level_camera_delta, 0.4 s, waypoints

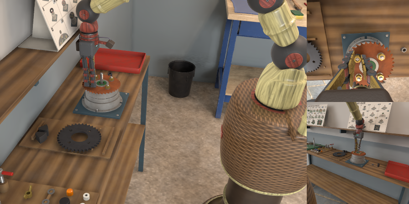R -205 676 1183, 0 100 0, 14 0 99, 16. Base. Camera 800, 3 54 84, 100 -6 0

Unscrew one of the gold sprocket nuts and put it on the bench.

R506464505502500509494 B500500500
